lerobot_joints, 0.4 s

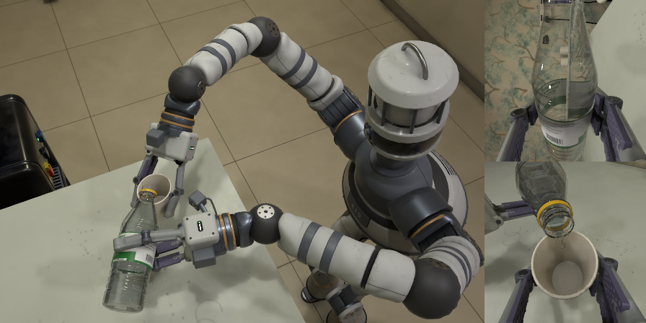R joints 159 28 58 73 -38 -50 173, 555 -68 1163, 55 56 -63, 68 -73 -6, 52. L joints 156 19 59 90 -141 -43 -168, 626 38 1222, 98 -20 -1, -2 -3 -100, 60. Torso joints 405. Camera 592 398 1923, -24 -52 -82, -91 42 1
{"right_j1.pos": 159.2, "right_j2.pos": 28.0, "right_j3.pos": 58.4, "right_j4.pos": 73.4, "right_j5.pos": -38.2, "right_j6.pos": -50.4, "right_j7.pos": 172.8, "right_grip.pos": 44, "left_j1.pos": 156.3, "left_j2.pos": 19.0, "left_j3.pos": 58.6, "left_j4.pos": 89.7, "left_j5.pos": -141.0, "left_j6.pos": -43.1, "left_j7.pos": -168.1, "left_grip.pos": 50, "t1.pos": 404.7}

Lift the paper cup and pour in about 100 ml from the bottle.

{"right_j1.pos": 159.5, "right_j2.pos": 28.0, "right_j3.pos": 58.5, "right_j4.pos": 73.4, "right_j5.pos": -38.2, "right_j6.pos": -50.5, "right_j7.pos": 172.9, "right_grip.pos": 43, "left_j1.pos": 157.4, "left_j2.pos": 18.7, "left_j3.pos": 57.6, "left_j4.pos": 89.6, "left_j5.pos": -140.9, "left_j6.pos": -42.4, "left_j7.pos": -168.2, "left_grip.pos": 47, "t1.pos": 403.7}
